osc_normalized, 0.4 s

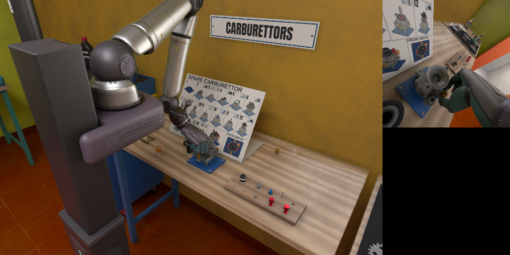R 342 -54 65, 0 0 -100, 26 -97 0, 8, tips 16 29 124, 16 60 126, 7 45 70, -10 42 62, -21 41 55. Base. Camera -316 -592 657, 66 58 -48, 65 -76 -2

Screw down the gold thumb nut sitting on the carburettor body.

[0.000, 0.000, 0.000, 0.000, 0.000, 0.000, 0.86, -0.088, 0.025, 0.001, 0.080, -0.021, 0.000, 0.000, 0.000, 0.000, 0.000, 0.000, 0.000, 0.000, 0.000, 0.000, 0.000, 0.000, 0.000]
